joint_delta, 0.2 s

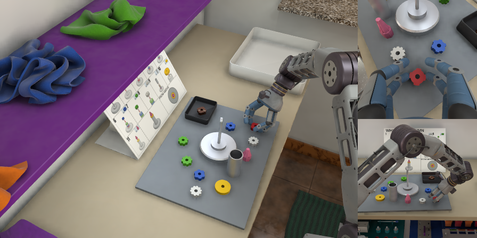R joints 75 49 82 33 74 -48, 569 -525 879, 42 44 -79, 72 -69 0, 31, tips 18 -24 146, 18 24 145, -18 25 146, -18 -25 146. Torso joints 369. Base. Camera 669 422 1821, 14 -69 -71, -98 -19 -1

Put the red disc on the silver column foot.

R500500500500500500494t500504499i500493499m500492498r500508498 B500500500
